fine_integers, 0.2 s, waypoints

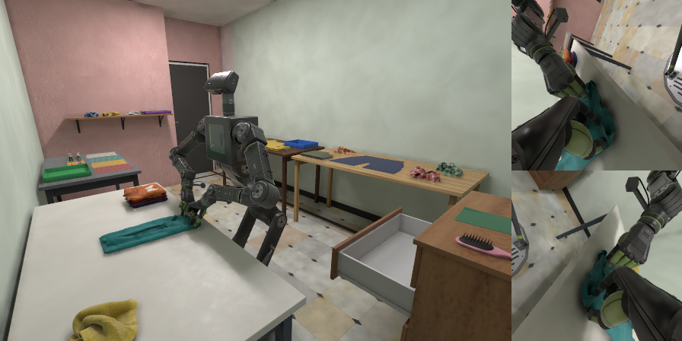R 287 -61 795, 49 0 -87, 0 100 0, 12, tips 15 27 125, 15 66 125, 7 44 74, -10 40 66, -21 39 60. L 286 65 796, 48 0 -87, 0 100 0, 12, tips 14 -27 124, 15 -65 125, 6 -44 74, -10 -40 66, -22 -39 59. Base. Camera 681 1145 1370, -56 -78 -27, -81 59 -2
28708,-6097,79546,45,26345,-17,1240,1490,2723,12494,1489,6550,12527,653,4377,7384,-979,4019,6586,-2105,3869,5982,28623,6546,79599,7,26356,13,1239,1436,-2729,12440,1489,-6536,12538,629,-4400,7433,-977,-3999,6585,-2158,-3915,5948,0,0,0

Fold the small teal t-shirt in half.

28656,-6160,79212,31,26404,-113,424,1490,3424,12394,1490,6142,12526,648,4370,7366,-983,4031,6558,-2079,3862,5985,28537,6598,79291,11,26429,66,499,1535,-3329,12440,1539,-6086,12538,622,-4403,7428,-980,-3991,6586,-2131,-3924,5933,-14,1,1
